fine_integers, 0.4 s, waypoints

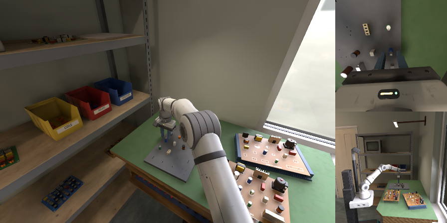R 635 383 62, 0 0 -100, 21 98 0, 32. Base. Camera 9 176 659, 80 25 -54, 30 -96 0
63497,38284,6183,-3348,-31219,22,3164,0,0,0

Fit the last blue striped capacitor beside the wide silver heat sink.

63590,38255,3249,-3338,-31228,-12,3164,-4,-1,1
